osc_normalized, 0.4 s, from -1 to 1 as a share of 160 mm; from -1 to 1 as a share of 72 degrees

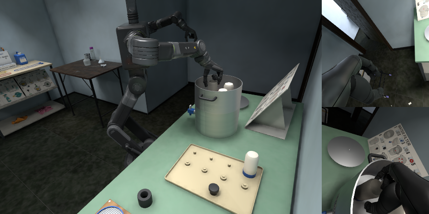R 402 -305 240, -1 -1 -100, 96 28 -2, 38, tips 15 10 124, 15 82 126, 6 43 74, -10 40 66, -21 39 60. L 383 331 340, 0 0 -100, -100 0 0, 26, tips 15 -26 124, 24 -67 125, 6 -67 125, -10 -41 66, -21 -39 60. Base. Camera 143 -1261 641, -3 88 -48, 100 -2 -8

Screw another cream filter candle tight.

[0.004, -0.002, 0.001, 0.001, 0.000, 0.435, 0.21, 0.000, 0.000, 0.000, 0.000, 0.000, 0.000, 0.000, 0.000, 0.000, 0.000, 0.000, 0.000, 0.000, 0.000, 0.000, 0.002, 0.002, -0.001, 0.000, 0.000, 0.000, 0.46, 0.000, 0.000, 0.000, 0.000, 0.000, 0.000, 0.000, 0.000, 0.000, 0.000, 0.000, 0.000, 0.000, 0.000, 0.000, 0.000, 0.000, 0.000]
